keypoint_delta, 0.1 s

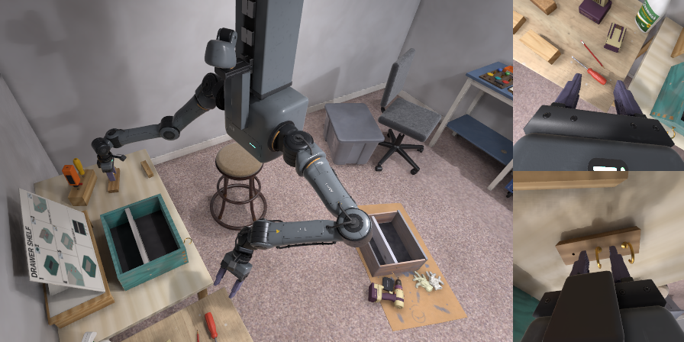R -700 1293 1158, 0 100 0, -22 0 97, 40. L -52 1105 478, -39 77 -51, -79 0 61, 60. Base. Camera 2222, 4 72 69, 100 -5 0

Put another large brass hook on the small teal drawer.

R500505500500500500500500500 L500500500 B500500500
